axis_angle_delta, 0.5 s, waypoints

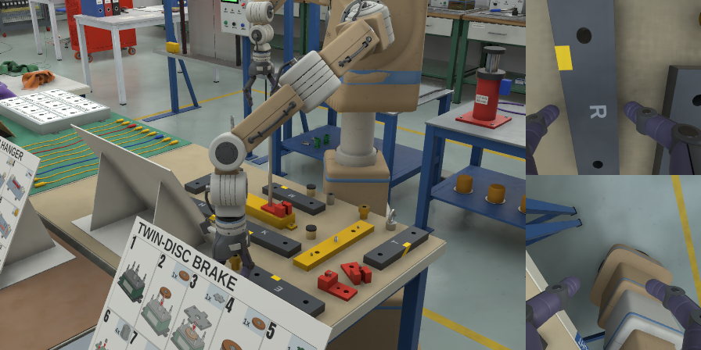R 302 -347 948, 0 0 -100, -92 -40 0, 65, tips 0 -41 145, 0 40 146. L 314 615 824, -1 0 -100, -63 -78 0, 65, tips 0 19 146, 0 -63 147. Base. Camera 203 1570 1510, 5 -91 -40, -100 -5 -1

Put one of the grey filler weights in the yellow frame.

right position: 0.0 0.0 0.0; rotation: 0.97 0.22 -0.08 0.1; gripper: 6.6; thumb: 0.0 -0.1 0.0; index: 0.0 0.0 0.0
left position: 0.0 0.0 -0.7; rotation: 0.55 -0.84 -0.02 0.3; gripper: 6.5; index: 0.0 0.0 0.0
base: 0.0 0.0 0.0
